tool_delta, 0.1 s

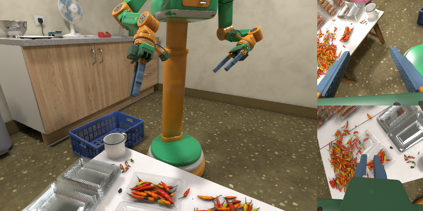R -67 158 470, -15 81 -57, -50 43 75, 12. L 281 144 774, -71 62 -34, -21 28 94, 80. Camera 479, 0 39 92, 100 -1 0

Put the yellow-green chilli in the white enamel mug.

R501480508501502495500 L500500500500500500500
